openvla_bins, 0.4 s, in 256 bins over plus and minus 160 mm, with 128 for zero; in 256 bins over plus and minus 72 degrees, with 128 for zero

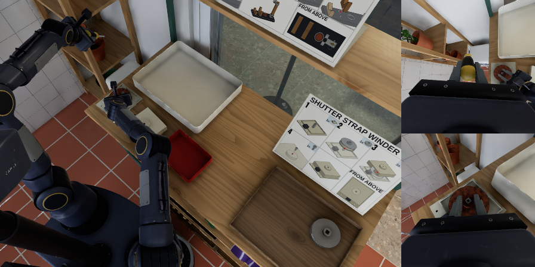R -376 -177 1355, -21 -39 89, 96 -24 12, 27. L -416 -367 1095, 6 -29 96, 62 76 19, 28. Base. Camera 1157, 0 -47 -88

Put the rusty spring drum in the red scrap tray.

128 112 96 128 128 128 0 128 128 128 128 128 128 0 128 128 128
